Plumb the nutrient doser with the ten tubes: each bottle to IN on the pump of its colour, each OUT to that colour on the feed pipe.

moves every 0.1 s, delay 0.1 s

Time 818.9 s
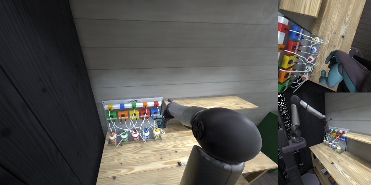C528 R529632380427556538563577508013t517527607i517567608m506544574r490540566l479539560e542538280

hold
hold
hold
hold
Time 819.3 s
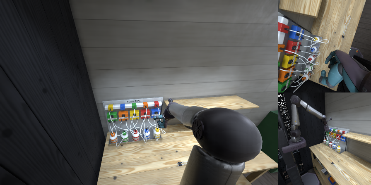C528 R529632380426556538563577508013t517527607i517567608m506544574r490540566l479539560e539538279

hold
hold
hold
R513513492502497500500
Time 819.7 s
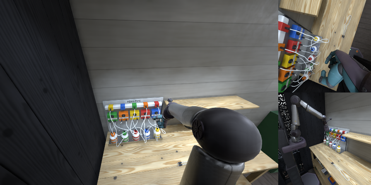C528 R528632380426556538563577508013t517527607i517567608m506544574r490540566l479539560e540538279

R524526486504493499500
R532536485507487498500
R534538488510483498500
R533539492512481497500
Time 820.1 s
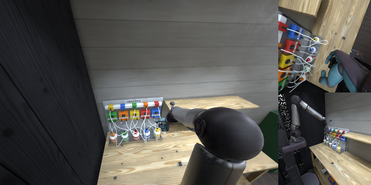C528 R534639377424555535563576515013t517527607i517567608m506544574r490540566l479539560e543539281

R532539494513480497500
R530539495513480496500
R530539496514480495500
R530539497515480495500
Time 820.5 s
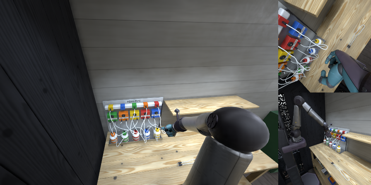C528 R544652375419554524559571539013t517527607i517567608m506544574r490540566l479539560e557544287

R529539497515480495500
R529539497515481494500
R528538497515481494500e566547494
R528539498516482494500e564551490
